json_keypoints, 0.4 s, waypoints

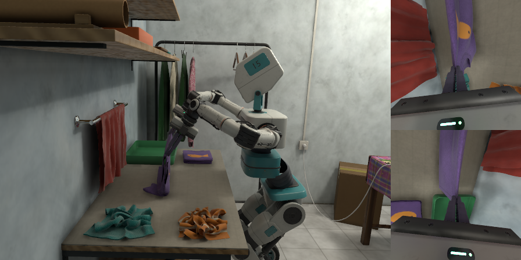R 555 -144 949, 51 0 -86, 86 5 51, 4. L 535 290 949, 52 0 -86, -85 -5 -52, 4. Base. Camera 407 1674 1349, 0 -98 -20, -100 -1 3
{"right": {"points": [493.3, -144.3, 1052.3, 544.6, -144.6, 943.2, 564.8, -143.5, 955.2]}, "left": {"points": [472.5, 290.1, 1051.8, 524.6, 289.2, 943.1, 544.8, 290.3, 955.3]}, "base": [0.0, 0.0, 0.000]}

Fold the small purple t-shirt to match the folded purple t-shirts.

{"right": {"points": [459.7, -144.4, 1025.3, 503.1, -145.0, 912.9, 521.2, -144.0, 921.7]}, "left": {"points": [439.9, 289.7, 1024.7, 483.7, 289.5, 912.5, 502.1, 290.4, 921.5]}}
